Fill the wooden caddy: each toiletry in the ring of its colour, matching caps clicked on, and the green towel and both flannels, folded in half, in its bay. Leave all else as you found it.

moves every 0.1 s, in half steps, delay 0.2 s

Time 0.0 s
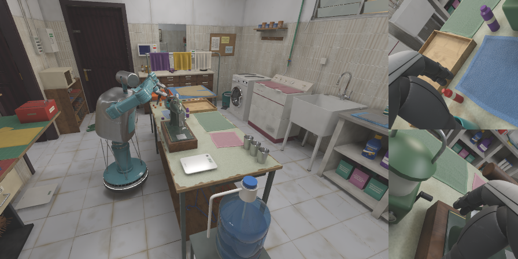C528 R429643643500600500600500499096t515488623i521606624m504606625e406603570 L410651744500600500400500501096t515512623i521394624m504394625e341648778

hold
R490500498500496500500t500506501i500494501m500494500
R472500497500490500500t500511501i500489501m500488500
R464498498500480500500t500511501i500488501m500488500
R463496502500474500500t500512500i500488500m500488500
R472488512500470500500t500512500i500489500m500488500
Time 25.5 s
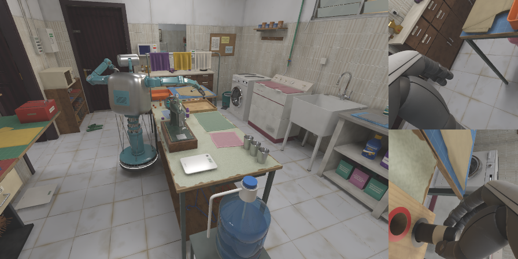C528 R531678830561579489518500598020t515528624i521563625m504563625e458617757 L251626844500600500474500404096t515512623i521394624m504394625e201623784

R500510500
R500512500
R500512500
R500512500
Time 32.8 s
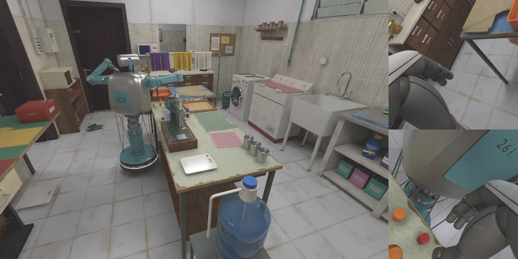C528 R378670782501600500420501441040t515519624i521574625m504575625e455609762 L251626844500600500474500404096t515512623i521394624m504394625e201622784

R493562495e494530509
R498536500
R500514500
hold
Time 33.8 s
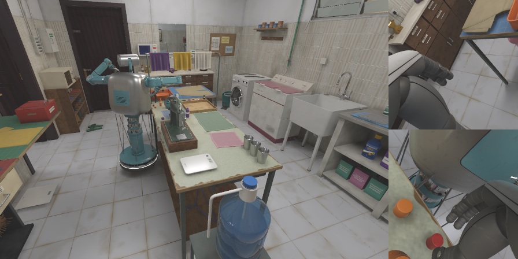C528 R375687779500600500421500439040t515519624i521574625m504575625e452618768 L251626844500600500474500404096t515512623i521394624m504394625e201623784

R500534500
R500526500
R500514500
hold
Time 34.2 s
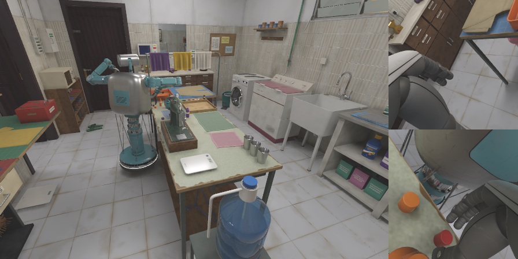C528 R374694779500600500421500439040t515519624i521574625m504575625e452621768 L251626844500600500474500404096t515512623i521394624m504394625e201623784

hold
hold
Rt500506500i500495500m500495500
hold
Ri500495500m500495500
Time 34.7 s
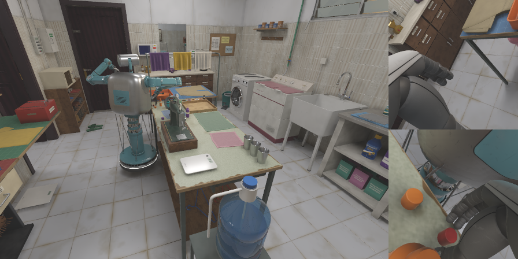C528 R374695779500600500421500439040t515519624i521574625m504575625e452622768 L251626844500600500474500404096t515512623i521394624m504394625e201623784

Rt500504500i500495500m500495500
Rt500504500i500495500m500495500
Rt500504500i500495500m500495500
Rt500505500i500495500m500495500
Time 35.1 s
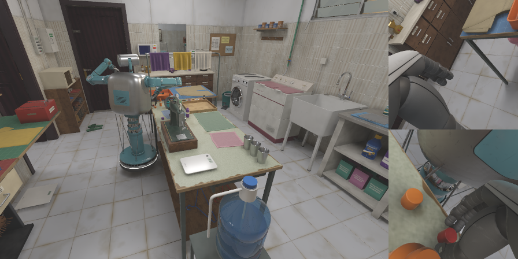C528 R374695779500600500421500439027t515526625i521567625m504568625e452622768 L251626844500600500474500404096t515512623i521394624m504394625e201623784

Rt500505500i500495500m500495500
Rt500505500i500495500m500495500
Rt499500500i500499500m500495500
Rt500506498i500496499m500498499
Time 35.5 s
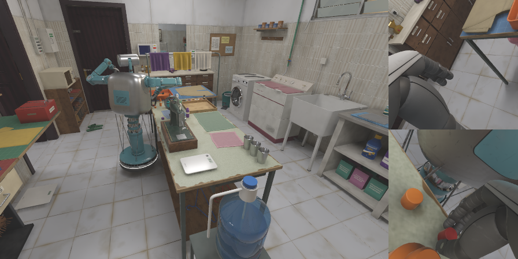C528 R374695779500600500421500439016t515531625i521562626m504562626e452622768 L251626844500600500474500404096t515512623i521394624m504394625e201623784

Rt501516494i500490496m500496497
Rt503526490i500485494m500494496
Rt502525490i499484493m500492496
Ri499485494m500491496
Rt501520493i499487495
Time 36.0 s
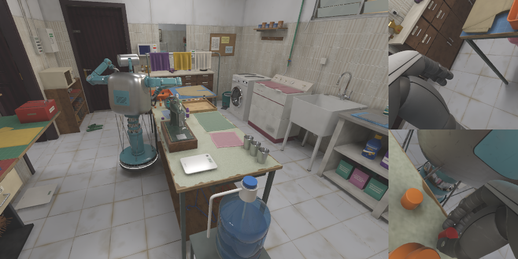C528 R374695779500600500421500439012t516533624i521559625m504561625e452622768 L251626844500600500474500404096t515512623i521394624m504394625e201623784

Rt501515495i499491497m501493497
hold
hold
R500482500
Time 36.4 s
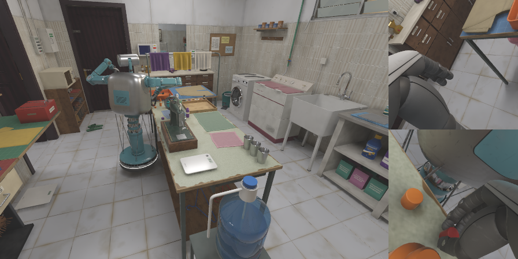C528 R374695779500600500421500439011t516534624i522558625m504561625e452622768 L251626844500600500474500404096t515512623i521394624m504394625e201623784

R500460500e504474499
R500436500e507460495
R500420500
R502414500t501517494i499490496m500492497
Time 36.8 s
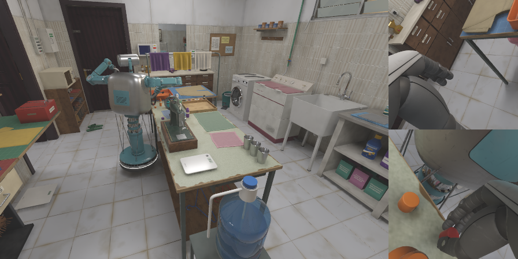C528 R374691779500600501421500439011t516534624i521558625m504561625e452620768 L251626844500600500474500404096t515512623i521394624m504394625e201623784

R510416502t502519493i499489495m500491496
R528426503t502522492i499487495m501490496
R547440499t502523491i499487495
R568462495498504500500e532484430
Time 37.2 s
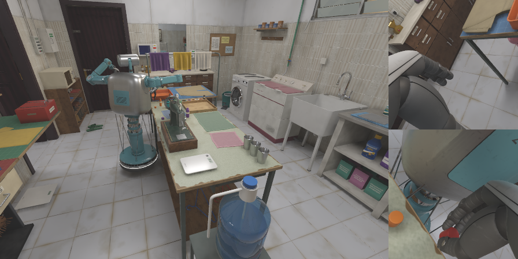C528 R376671779500600501421501439010t515534624i521558624m503561625e455610763 L251626844500600500474500404096t515512623i521394624m504394625e201623784

R582480493498506500500
R586490492498506500500
R589492490498508500500
R589496488500508500500
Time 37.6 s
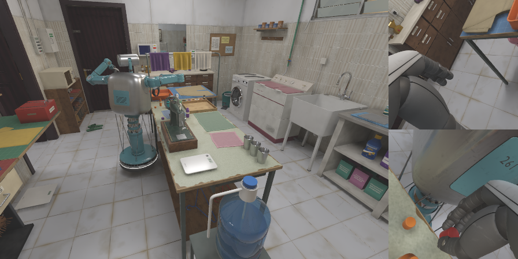C528 R389664778500600500419500441010t515535623i521558625m504562625e460608751 L251626844500600500474500404096t515512623i521394624m504394625e201623784

R587498486500506498500
R586502480498506498500
R587504476498508498500
R586504471500508498500
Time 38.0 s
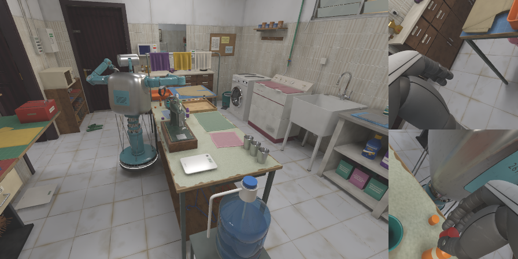C528 R410663775499600500416500446010t515535623i521558625m504562625e464612729 L251626844500600500474500404096t515512623i521394624m504394625e201623784

R582504467500506498500
R581506464498506498500m500489495
R581510464498506498500
R580518466
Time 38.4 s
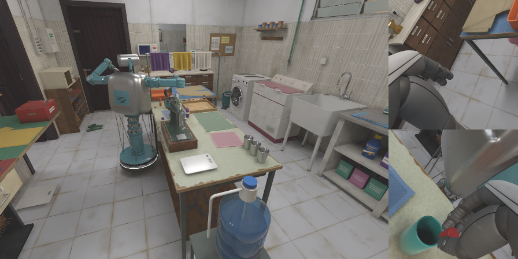C528 R428663768499600501413500451010t515535623i521558625m504562625e463614714 L251626844500600500474500404096t515512623i521394624m504394625e201623784

R576524472
R554526482
R530524491e497508493
R512516498t502519493i499489495e498506498
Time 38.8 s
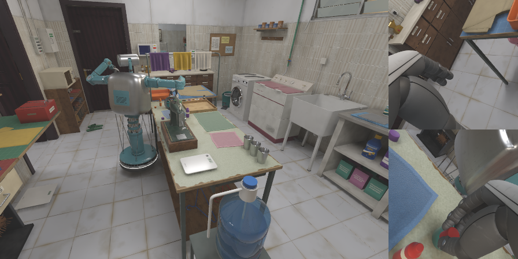C528 R442666762499600500412500453010t515535623i521558625m503561625e461615707 L251626844500600500474500404096t515512623i521394624m504394625e201623784

Rt501514495i499492497m501491496e498502500
hold
hold
R500502500500502500500
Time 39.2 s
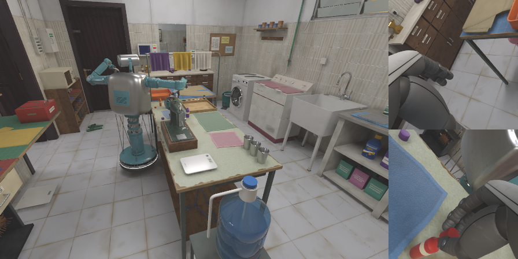C528 R446670761500600500412500453010t516534624i521558624m503561625e461616707 L251626844500600500474500404096t515512623i521394624m504394625e201623784

R502504500499502504500
R504508501499500508500
R504510503
R502512502
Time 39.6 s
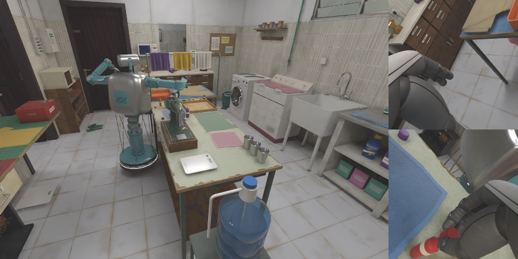C528 R446670761499600500412499453011t515534623i521558625m503561625e461616707 L251626844500600500474500404096t515512623i521394624m504394625e201623784

R500510500
R500510498
R500510500
R500510500
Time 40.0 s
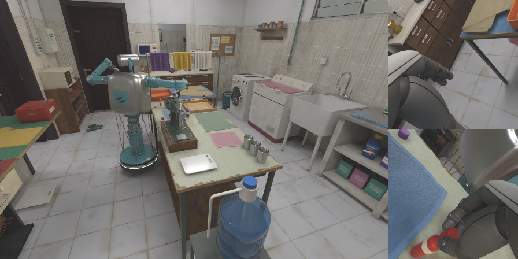C528 R447672761497600500412497453011t515534623i521558625m503561625e461616708 L251626844500600500474500404096t515512623i521394624m504394625e201623784

R500510500
R500512500
R500512500
R500510500
